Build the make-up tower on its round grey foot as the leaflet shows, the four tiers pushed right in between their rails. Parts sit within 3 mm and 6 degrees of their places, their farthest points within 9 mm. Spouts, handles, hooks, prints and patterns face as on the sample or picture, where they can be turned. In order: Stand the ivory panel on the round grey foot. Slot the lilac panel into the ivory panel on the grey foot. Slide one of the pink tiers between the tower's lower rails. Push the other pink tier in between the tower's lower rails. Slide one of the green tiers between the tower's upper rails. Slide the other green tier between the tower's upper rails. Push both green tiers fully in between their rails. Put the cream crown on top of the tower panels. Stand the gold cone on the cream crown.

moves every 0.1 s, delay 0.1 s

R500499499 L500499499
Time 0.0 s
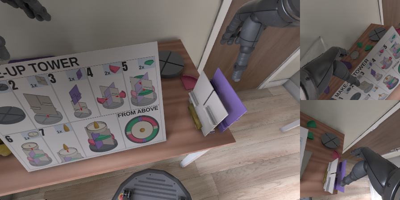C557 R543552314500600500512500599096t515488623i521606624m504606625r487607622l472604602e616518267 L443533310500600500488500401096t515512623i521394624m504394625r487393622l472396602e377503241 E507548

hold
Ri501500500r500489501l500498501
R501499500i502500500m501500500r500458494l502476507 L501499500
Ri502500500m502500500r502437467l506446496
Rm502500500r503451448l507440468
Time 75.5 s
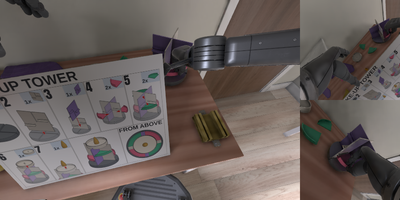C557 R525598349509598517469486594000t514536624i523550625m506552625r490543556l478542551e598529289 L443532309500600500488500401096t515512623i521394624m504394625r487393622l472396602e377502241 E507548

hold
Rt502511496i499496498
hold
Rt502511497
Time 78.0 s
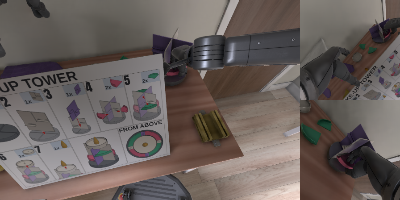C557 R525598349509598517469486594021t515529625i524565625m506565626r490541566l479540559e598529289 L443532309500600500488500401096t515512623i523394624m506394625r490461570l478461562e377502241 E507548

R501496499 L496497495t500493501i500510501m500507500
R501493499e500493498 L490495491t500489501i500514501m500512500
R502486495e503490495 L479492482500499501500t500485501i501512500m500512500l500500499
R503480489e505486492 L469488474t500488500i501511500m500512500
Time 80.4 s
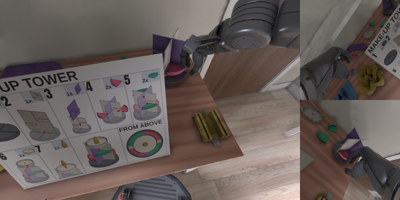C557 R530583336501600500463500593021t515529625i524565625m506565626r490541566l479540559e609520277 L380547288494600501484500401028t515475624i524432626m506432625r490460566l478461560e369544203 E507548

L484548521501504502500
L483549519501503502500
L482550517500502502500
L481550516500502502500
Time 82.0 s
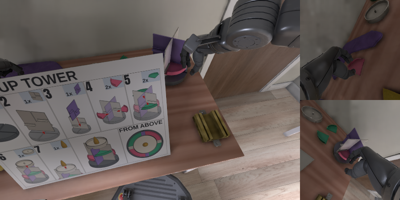C557 R530582336501600500463500593021t515529625i524565625m506565626r490541566l479540559e609519277 L367603342488599505462500407028t515475624i524432626m506432625r490460566l478461560e363549241 E507548

R501499499 L503512519501502501500
L502508508
hold
hold
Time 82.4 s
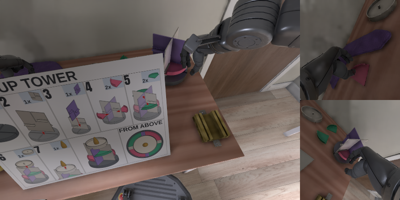C557 R530582336501600500463500593021t515529625i524565625m506565626r490541566l479540559e609519277 L368607347487599505461500408028t515475624i524432626m506432625r490460566l478461560e363550246 E507548

hold
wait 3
R501500499
hold
hold
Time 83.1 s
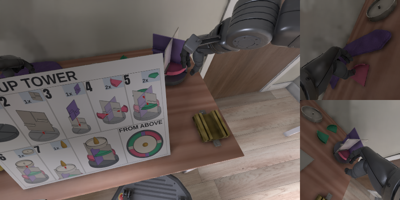C557 R530583336501600500463500593021t515529625i524565625m506565626r490541566l479540559e609520277 L368607347487599505461500408028t515475624i524432626m506432625r490460566l478461560e363550247 E507548

hold
L500504500500501500500t500494500i500505500m500504500
L499510500i500506500m500505500
L499514499500502500500t500494500i500506500m501505500
L500512499t500495500i500506500m501505500
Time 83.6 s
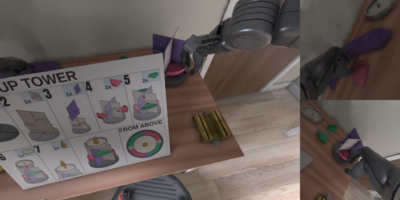C557 R530583336501600500463500593021t515529625i524565625m506565626r490541566l479540559e609520277 L367610348487599505460500408018t515470625i524437626m506436625r490460566l478461560e363550247 E507548

R501499499 L500507499t500496500i500506500m500505500
L501503499t500495500i500506500m500505500
Lt500495500i500506500m500506500
Lt500495500i500506500m500505500
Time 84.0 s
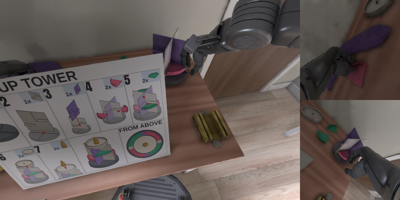C557 R530583336501600500463500593021t515529625i524565625m506565626r490541566l479540559e609520277 L367613348487599506459500409004t515463625i524444626m507443626r490460566l478461560e363550248 E507548

Lt500495500i500505500m500506500
Li500503499m500502500
Lt500494498i499504498m500502498r500500499l500500499
Lt501489495i498506497m499504497r500500497l501500497
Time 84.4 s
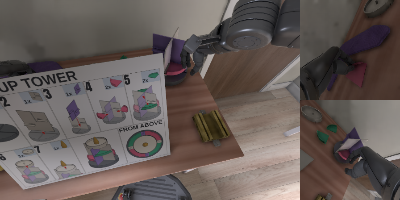C557 R530583336501600500463500593021t515529625i524565625m506565626r490541566l479540559e609520277 L367613348487599506459500409000t515462625i524449626m507447626r490460566l478461559e363550248 E507548

Lt502484493i498505497m499506496
Li499503498r500500497l501499497
Lr500500497
Lt504485495i500503498r500500497l500500498
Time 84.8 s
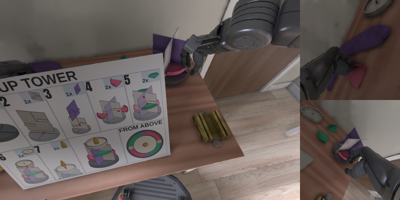C557 R530583336501600500463500593021t515529625i524565625m506565626r490541566l479540559e609520277 L367613348487599506459500409000t514461624i523451625m506447625r490460562l479460556e363550248 E507548

Lr500500497l500500498
L500496499
L500492499i499503498r500499497l500499498
L499485495500499500500
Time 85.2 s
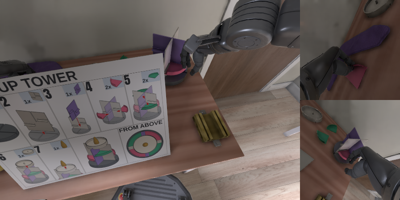C557 R530583336501600500463500593021t515529625i524565625m506565626r490541566l479540559e609520277 L367612348487599506459500409000t514461624i524451625m506447625r491460559l479460553e363550248 E507548

L497477488500497500500
L492473476500493500500i499503498m500505498r499499498l500499498
L486473461500490500500e496500458
L482475451500487500500e499500449
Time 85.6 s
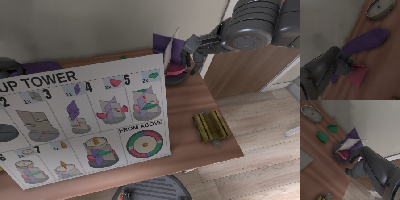C557 R530583336501600500463500593021t515529625i524565625m506565626r490541566l479540559e609520276 L364604339487599504467500406000t514461624i524451625m507447625r490458556l478459551e362549237 E507548

L481477447500486500500i499503498r500498499e502501448
L481477447500485500500
L483477449499486500500
L486475451499487500500
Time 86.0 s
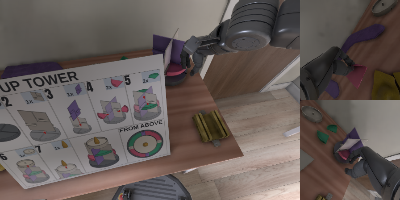C557 R530583336501600500463500593021t515529625i524565625m506565626r490541566l479540559e609520277 L357596321486599503483501401000t514461624i523451625m507447625r490457555l478458551e364550222 E507548

L491473454499488500500
L498469458500490500500e513500463
L505466462500492500500e513500468
L513463467500494500500e511501475
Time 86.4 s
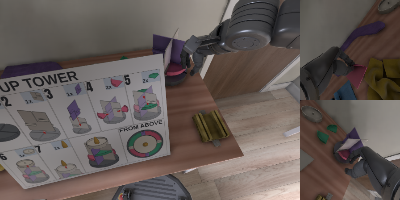C557 R530583336501600500463500593021t515529625i524565625m506565626r490541566l479540559e609520277 L355583301486599500500500400000t514461624i523451625m507447625r490457555l478458551e370549202 E507548

L520461471499495500500
L527458475
L532456478t505484494i499503498
L535455481
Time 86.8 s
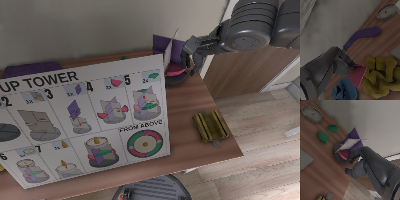C557 R530583337501600500463500593021t515529625i524565625m506565626r490541566l479540559e608520277 L364568291485599499505500400000t514461624i523451625m507447625r490457555l478458551e373548195 E507548

L536455482500499499500
L537454482e498491505
L536456482
L530463485
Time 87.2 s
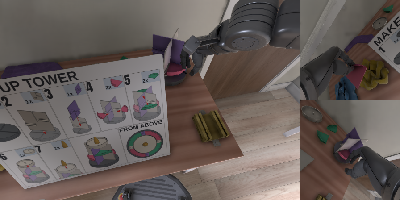C557 R530583337501600500463500593021t515529625i524565625m506565626r490541566l479540559e608520278 L376553285486599500506501400000t515461624i523451625m507447625r490457555l478458551e373545195 E507548

L522473490
L514484495
L507492498
hold
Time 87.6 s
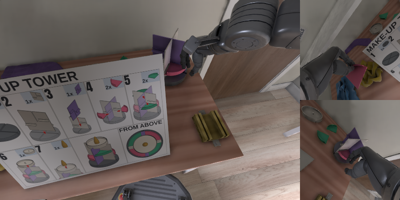C557 R530583337501600500463500593021t515529625i524565625m506565626r490541566l479540559e608520278 L384543281486599500506500400000t515461624i523451625m507447625r490457555l478458551e372541197 E507548

hold
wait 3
L501499501
hold
hold
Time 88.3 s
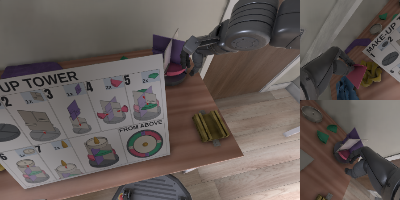C557 R530583337501600500463500593021t515529625i524565625m506565626r490541566l479540559e608520278 L384543281486599499506500400000t515461624i523451625m507447625r490457555l478458551e372541198 E507548

L502499501
hold
hold
R501498500 L501497499
R501492500e503507501 L501493499e501491496
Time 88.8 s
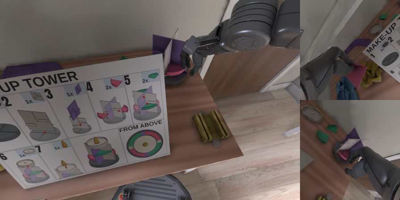C557 R530583336501600500463500593021t515529625i524565625m506565626r490541566l479540559e608520277 L384543281486599499506500400000t515461624i523451625m507447625r490457555l478458551e372541198 E507548

R501485499e504509501 L501486498e502481492
R502479499e504504500 L501480498e501473491
R502475499501500500500e501498499 L501475498e500469492
R501470500e500496498 L501470499501500500500e499467495
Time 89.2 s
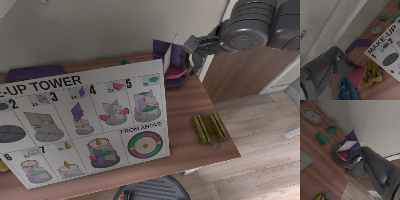C555 R531582339501600500463500593021t515529625i524565625m506565626r490541566l479540559e610527280 L384543284486599499506500400000t515461624i523451625m507447625r490457555l478458551e373537198 E507548

R500473500e499493498 L501472500e498469496
R501475501e498490498 L502474501t505484494i499502498e497470497
R501478500e498487497 L501477501e498470497
R501478500e498487498 L501477501e498471497
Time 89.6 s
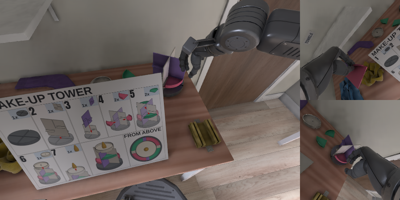C553 R531582345501600501463499593021t515529625i524565625m506565626r490541566l479540559e611534285 L385544289487599500506501400000t515461624i523450625m507447625r490457555l478458551e372536203 E507548

R501478500e498487498 L501477501e498471498
R501476501e497487498 L502474501e498470499
R502476501e497487498 L502475501e498470499
R502476501e497486498 L502474501e498470499
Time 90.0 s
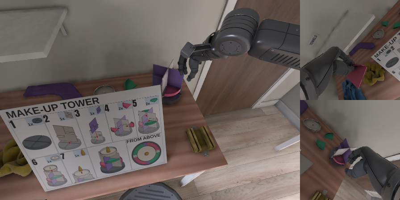C551 R532584349501600501463499593021t515529625i524565625m506565626r490541566l479540559e610540288 L385545293486599500506501400000t515461624i523450625m507447625r490457555l478458551e372537206 E507548

R501477501e497487499 L502475501e499470498
R501476501499500500500e497487500 L502474501499500500500e499469499
R501477501e497488500 L501476501e500471498
R501479501e497491500 L501478501e500474498
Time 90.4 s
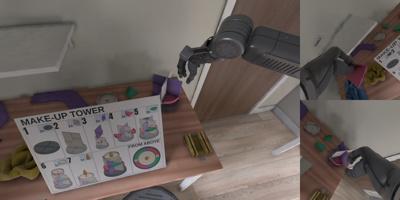C549 R533585353501600500464500593021t515529625i524565625m506565626r490541566l479540559e610545291 L386546298487599499505500400000t515461624i523450625m507447625r490457555l478458551e372534209 E507548

R501481501e497493500 L501479501e500475497
R501483501e498494500 L502481501e501474496
R502487500e498499500 L502486501e501478495
R502494500e498506501 Le502487496
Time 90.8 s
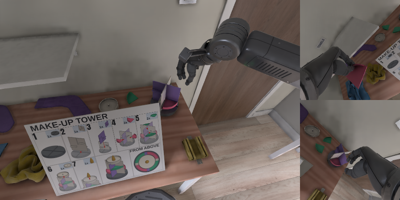C548 R533587355501600500463500593021t515529625i524565625m506565626r490541566l479540559e609551293 L386547299487599499505500400000t515461624i523450625m507447625r490457555l478458551e373534210 E507548

Re498507501 L501497501
hold
hold
hold
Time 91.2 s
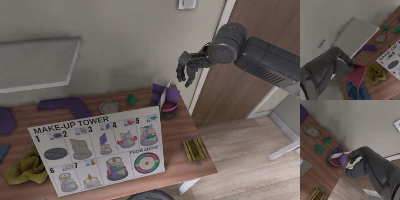C548 R533588355501600500464500593021t515529625i524565625m506565626r490541566l479540559e608556293 L386548300487599499506500400000t515461624i523450625m507447625r490457555l478458551e373534209 E507548

hold
B500500498
B501499488
B501497474
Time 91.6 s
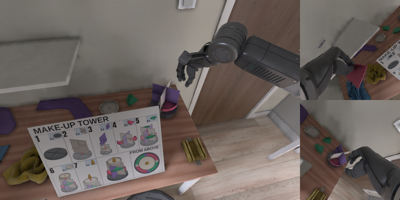C548 R533588355501600500464500593021t515529625i524565625m506565626r490541566l479540559e609556293 L386548300487599499506500400000t515461624i523450625m507447625r490457555l478458551e373534209 E507548

B502496459
B503495446
B503494437
B503493431
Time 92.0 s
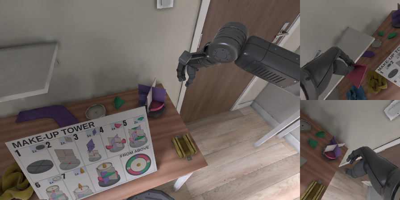C548 R533588355501600500464500593021t515529625i524565625m506565626r490541566l479540559e609556293 L386548300487599499505500400000t515461624i523450625m507447625r490457555l478458551e373534209 E507548

B504493429
B504493431
B503493435
B502494444
